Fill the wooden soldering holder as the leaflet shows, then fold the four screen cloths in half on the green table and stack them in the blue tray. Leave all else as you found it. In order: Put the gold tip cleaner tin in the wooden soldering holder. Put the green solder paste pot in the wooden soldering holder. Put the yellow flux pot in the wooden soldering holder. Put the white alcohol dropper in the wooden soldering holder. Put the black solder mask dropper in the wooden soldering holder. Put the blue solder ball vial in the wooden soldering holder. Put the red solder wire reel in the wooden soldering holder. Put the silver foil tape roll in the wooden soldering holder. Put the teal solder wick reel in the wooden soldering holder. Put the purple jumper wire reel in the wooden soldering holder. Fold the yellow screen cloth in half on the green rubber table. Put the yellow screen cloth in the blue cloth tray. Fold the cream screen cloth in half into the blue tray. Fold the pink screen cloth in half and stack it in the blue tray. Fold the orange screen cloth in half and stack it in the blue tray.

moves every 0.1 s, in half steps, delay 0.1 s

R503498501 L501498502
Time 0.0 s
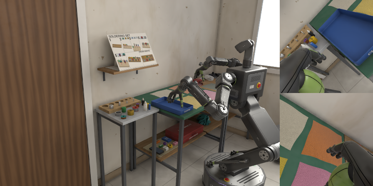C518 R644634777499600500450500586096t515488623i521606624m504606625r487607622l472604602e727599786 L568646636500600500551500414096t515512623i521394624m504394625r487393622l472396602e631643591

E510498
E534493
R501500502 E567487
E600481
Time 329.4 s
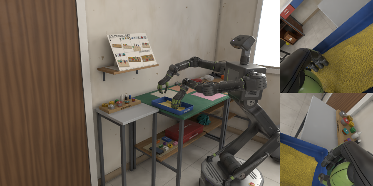C518 R551648717501600500409501459014t515532625i521561626m504562626r487562622l472564609e631593776 L578673688501600499575500566065t515493624i521414625m504413625r488416622l473414610e625617634

L500504496t501479499i500506500m500503500
Li500507500m500504500r500502500l500501499
L501506494t501490499m500505500r500505500l500504500
Lt501497500i500504500m500505500r500507500l500506500
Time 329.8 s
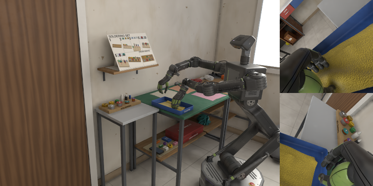C518 R551648717501600500409501459014t515532625i521561626m504562626r487562622l472564609e631593776 L577674688501600499575501566042t515476623i521420625m504416625r488418622l473417609e625617634

Lt501500500m500505500r500507500l500506500
Lt500501501r500505500l500505500
Lt500502501r500503500l500503500
Lm500502500r500502500l500502500
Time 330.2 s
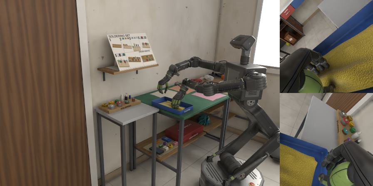C518 R551648717501600500409501459014t515532625i521561626m504562626r487562622l472564609e631593776 L577673688500600499575501566038t515476624i521423625m504421625r488427622l472424609e625617634

Li500502500r500502500l500502500
Lm500502500l500502500
Lr500502500
Ll500501500
L504506498t500504501i500499500m500499500r500498500l500499500
L506504501t500515502i500490501m500490501r500487501l500489500
L508504501t500526501i500482500m500481500r500480501l500478497
L508506501t500528500i500481500m500481500r500483500l500478495
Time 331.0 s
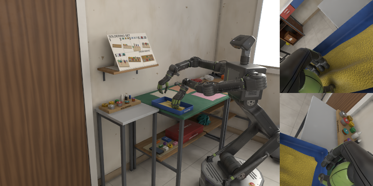C518 R551648717501600500409501459014t515532625i521561626m504562626r487562622l472564609e631593776 L578673688500600499575501566058t514486626i521414626m504412626r488416623l472414609e625617634

L508508503500502500500t501524498i500487499r500484499
L510506503500504500500t502517497
L510504503t502511498
Lt501507498r500499499
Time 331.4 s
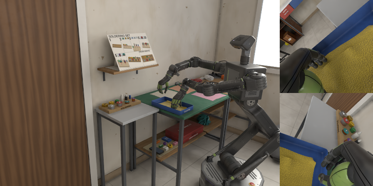C518 R551648717501600500409501459014t515532625i521561626m504562626r487562622l472564609e631593776 L579674689501600499576500565093t515509624i521401625m504401626r488401622l472401605e625617634

L506502501t501503499
Lt500499500i500501500r500503500
Lt500491503i500503501m500502500r500506500l500505502
Lt500486503i500506501m500503500r500506500
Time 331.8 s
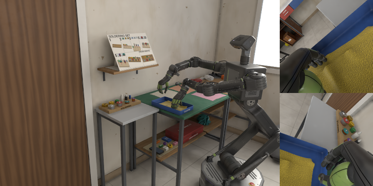C518 R551648717501600500409501459014t515532625i521561626m504562626r487562622l472564609e631593776 L579674689501600499576500565094t515511623i521402626m504401625r488404622l472402605e625617635

Lt500488503i500504501l500504502
Lt500491502i500502500
L499500494t500495501
L497496492t500497500i500499499
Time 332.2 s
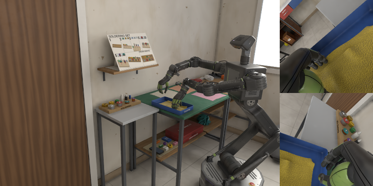C518 R552648717501600500409501459014t515532625i521561626m504562626r487562622l472564609e631593776 L579673690501600499576499565085t515505625i521406626m504404625r488407622l472405607e625617634

L495486489t501499500m500499500r500501500
L495474489t501503499i500495499m500497500r500493500l500495498
L495466489
L493462489i500497500l500496498
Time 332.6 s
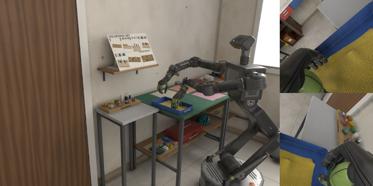C518 R551648717501600500409501459014t515532625i521561626m504562626r487562622l472564609e631593776 L578669688501600499576500565088t515505625i521402625m504402625r488401622l472402606e624615633

L493464489t500501500
L497470492
L498480496
L500488498
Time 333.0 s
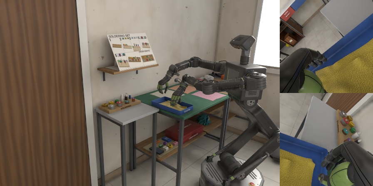C518 R551648717501600500409501459014t515532625i521561626m504562626r487562622l472564609e631593776 L576663686501600499576500565090t515506624i521401625m504401625r488400622l472401605e623612631

hold
L504498498
hold
L505498493498500504500
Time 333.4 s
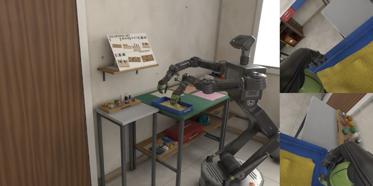C518 R551648717501600500409501459014t515532625i521561626m504562626r487562622l472564609e631593776 L576663686500600498576501565090t515506624i521401625m504401625r488400622l472401605e623612631

L506496487495500507500
L507492479490500513500
L509490471488500519500e494492483
L512490465485500522500
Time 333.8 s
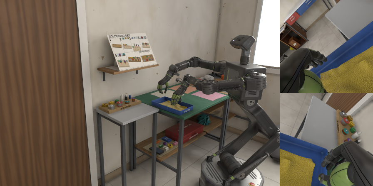C518 R551648717501600500409501459014t515532625i521561626m504562626r487562622l472564609e631593776 L577662682491599492575512565090t515506624i521401625m504401625r488400622l472401605e622612628

L512490463485500524500
L512490465485500522500
L512490465485500522500
L510494467486500520500e497488492
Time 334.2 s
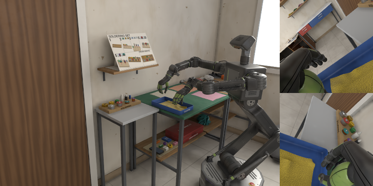C518 R551648717501600500409501459014t515532625i521561626m504562626r487562622l472564609e631593776 L578660674474595481572532562090t515506624i521401625m504401625r488400622l472401605e621611624

L511502471488500517500e496478500
L511508475492500513500e496478498
L511514479495502507500e497490494
L508516481497502506500e498498496
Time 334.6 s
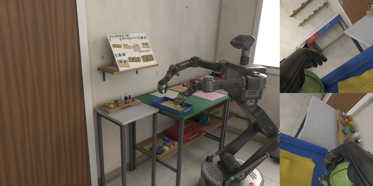C518 R551648717501600500409501459014t515532625i521561626m504562626r487562622l472564609e631593776 L580662669464590475568543559090t515506624i521401625m504401625r488400622l472401605e620607622

L510518483497500506500e500504498
L508516485498500504500e500502498
L507512489498500502500
L505504493
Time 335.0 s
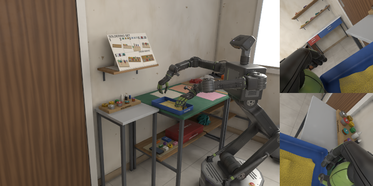C518 R551648717501600500409501459014t515532625i521561626m504562626r487562622l472564609e631593776 L581665666461588474567547558090t515506624i521401625m504401625r488400622l472401605e620608621

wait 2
L502498498
hold
L502498498500500502500
hold
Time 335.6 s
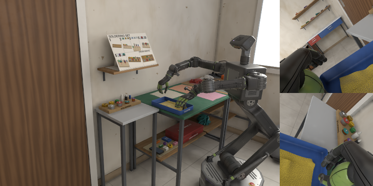C518 R551648717501600500409501459014t515532625i521561626m504562626r487562622l472564609e631593776 L581666665461588473567547558090t515506624i521401625m504401625r488400622l472401605e620608621

hold
L502498498
L503502494
L501506490
L501508492
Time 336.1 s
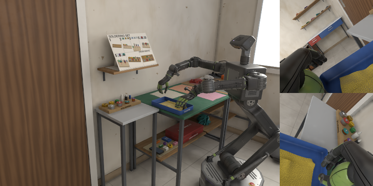C518 R551648717501600500409501459014t515532625i521561626m504562626r487562622l472564609e631593776 L581667664461588473567547558090t515506624i521401625m504401625r488400622l472401605e620609621

L500508496
L500506498
hold
L502504496
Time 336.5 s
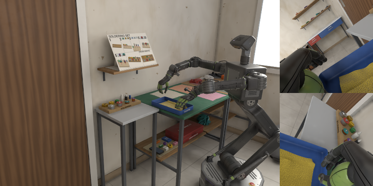C518 R552648717501600500409501459014t515532625i521561626m504562626r487562622l472564609e631593776 L581667664461588474567547558089t515505625i521401625m504401625r488400622l472401605e620609620

L500502496
L499502494
L495502489
L491500487
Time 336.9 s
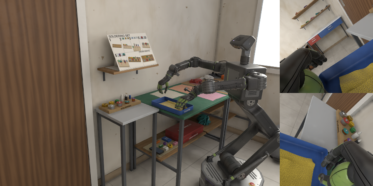C518 R551648717501600500409501459014t515532625i521561626m504562626r487562622l472564609e631593776 L581667664461588474567547558090t515506625i521401625m504401625r488400622l472401605e620609620

L490498485
L488496484
L489496487
L495496491
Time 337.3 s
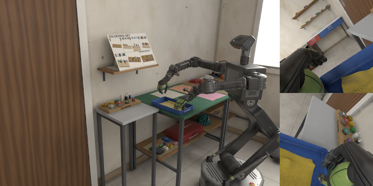C518 R551648717501600500409501459014t515532625i521561626m504562626r487562622l472564609e631593776 L578667661461588473567547558090t515506625i521401625m504401625r488400622l472401605e620609618

hold
hold
L504490498t500495500i500506500m500506500r500506500l500501501
L506482501t500489500i500512500m500512500r500512500l500506503e500504496
L509478511502500496500t500489500i500511500m500512500r500512500l500508503e502512500
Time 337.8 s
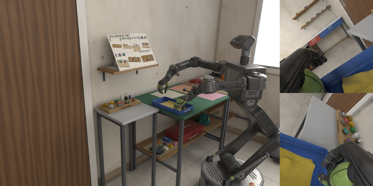C518 R551648717501600500409501459014t515532625i521561626m504562626r487562622l472564609e631593776 L578666661461588473567547558082t515502625i521405626m504405625r488404622l472401605e620608617

L512480521505502493500t500490500i500511500m500512500r500512500l501511503
L515482530507504489500t500490500i500511500m500511500r500511500l501509502
L518488534510504487500t500490500i500504500m500505500r500505500l500508501
L518494536510502483500t500498500i500504500m500504500r500504500l500506500
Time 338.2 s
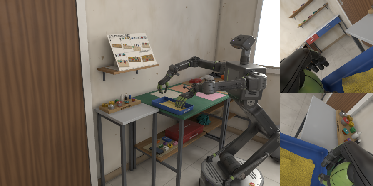C518 R551648717501600500409501459014t515532625i521561626m504562626r487562622l472564609e631593776 L581662667467592479571539558051t515487625i521420626m504421626r488420622l473416609e620609618

L516500534512502481500t500498500l500504500
L516506532514504480500i500501500m500501500l500502500
L515514528515506478500t500493499i500504499m500502499
L513516526515506478500t500498500i500502500m500501500
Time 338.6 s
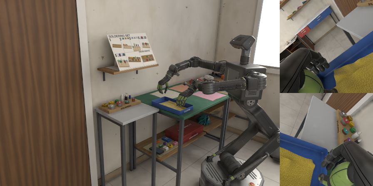C518 R551648717501600500409501459014t515532625i521561626m504562626r487562622l472564609e631593776 L584664674480597487577524560048t515485625i521422626m504423625r488422622l473420609e620611620

L513516526517504478500i501500500m500499500
L510516519514504480500i500499500m500499500
L507516511512504483500i500499500
L504514504509504489500
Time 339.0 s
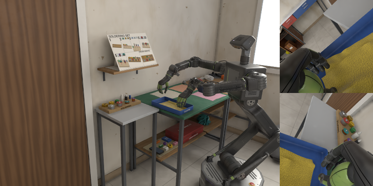C518 R551648717501600500409501459014t515532625i521561626m504562626r487562622l472564609e631593776 L587668680495600498581505558046t515484625i521423625m504423625r488422622l473420609e621614619

L502510500505502495500
hold
hold
hold
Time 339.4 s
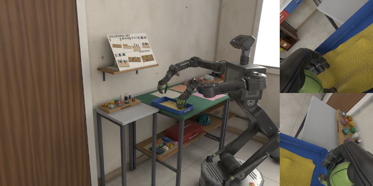C518 R551648717501600500409501459014t515532625i521561626m504562626r487562622l472564609e631593776 L587670681499600501582500558046t515484625i521423625m504423625r488422622l473420609e621615619

L504500502500498498500
L505506509500492498500
L505512511500490500500
L504514504500490500500
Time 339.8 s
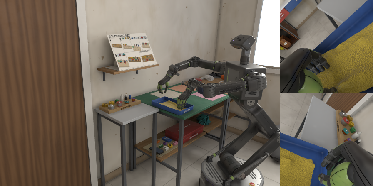C518 R551648717501600500409501459014t515532625i521561626m504562626r487562622l472564609e631593776 L588671682500600501580499560046t515484625i521423625m504423625r488422622l473420609e622616622

L502514500500492500500
L502514498
L502514496
hold
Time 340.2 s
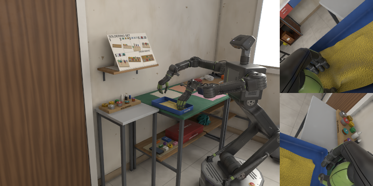C518 R552648717501600500409501459014t515532625i521561626m504562626r487562622l472564609e631593776 L588673683500600501577499564046t515484625i521423625m504423625r488422622l473420609e622618623

L502510496m500500501
L502508498
L502506498t500500499
hold
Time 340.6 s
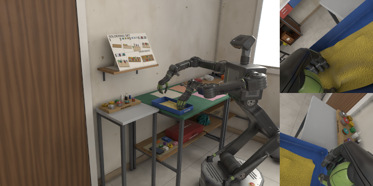C518 R551648717501600500409501459014t515532625i521561626m504562626r487562622l472564609e631593776 L588673683500600501577499564046t515484625i521423625m504423625r488422622l473420609e622618623

L502504496
hold
Lm500499501
Lt500500501
Li500499500
hold
L502506498m499498501
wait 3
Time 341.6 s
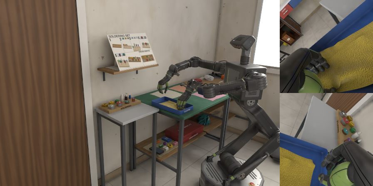C518 R551648717501600500409501459014t515532625i521561626m504562626r487562622l472564609e631593776 L587673683500600501577499564046t515484624i521423625m504423625r488422622l473420609e623618623

L502498496
hold
L499496492m500498501
L497492490
L493488487
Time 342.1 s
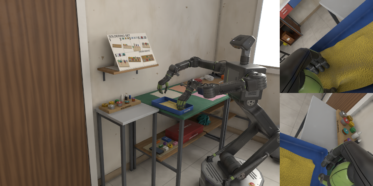C518 R551648717501600500409501459014t515532625i521561626m504562626r487562622l472564609e631593776 L587673682500600501577499564047t515484625i521423625m503422626r488422622l473420609e622617622

L493484489m501500500
L497482494m501501499
L500480500
L507482507m500501499
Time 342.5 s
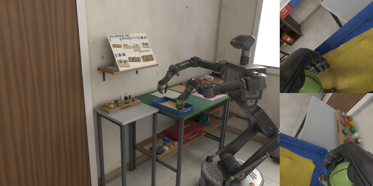C518 R551648717501600500409501459014t515532625i521561626m504562626r487562622l472564609e631593776 L586670680500600501577499564047t515484625i521423625m504422626r488422622l473420609e622616621

L513486512
L518496514
L518504514
L515510510
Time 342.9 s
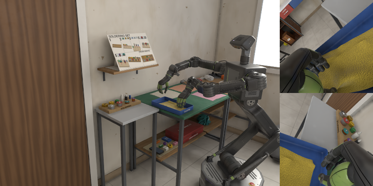C518 R551648717501600500409501459014t515532625i521561626m504562626r487562622l472564609e631593776 L588668683500600501577499564046t515484625i521423625m504423625r488422622l473420609e622616624

L507512505
L504508502
hold
hold
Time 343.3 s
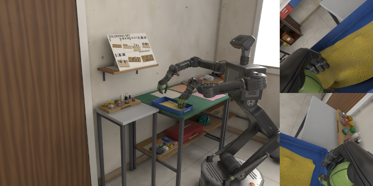C518 R551648717501600500409501459014t515532625i521561626m504562626r487562622l472564609e631593776 L589671685500600501577499564046t515484625i521423625m504423625r488422622l473420609e623617625

hold
L502500500498496504500
L502502500495492507500
L498502500495494507500
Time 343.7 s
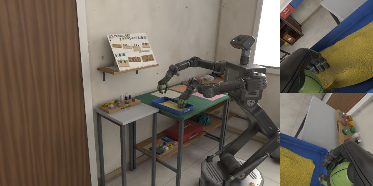C518 R551648717501600500409501459014t515532625i521561626m504562626r487562622l472564609e631593776 L589671685498600499575502566046t515484625i521423625m504423625r488422622l473420609e623617626

L495502495495498505500
L491500491
L489500491500500500500
L489500491502500498500
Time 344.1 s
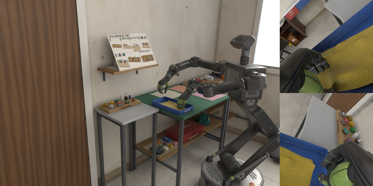C518 R551648717501600500409501459014t515532625i521561626m504562626r487562622l472564609e631593776 L587672684496600497574505567046t515484625i521423625m504423625r488422622l473420609e623617627

L491500491502500496500
L495502491504500496500
L497504494504500496500
L500506496504500496500
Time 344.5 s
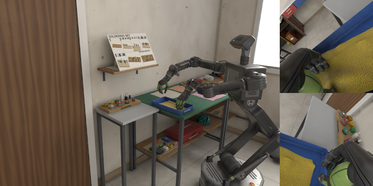C518 R551648717501600500409501459014t515532625i521561626m504562626r487562622l472564609e631593776 L585673682499600500575501567046t515484625i521423625m504423625r488422622l473420609e623618625

L502504498
hold
hold
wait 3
L502502498t500514499i500488500m499487500r500488500l500488499
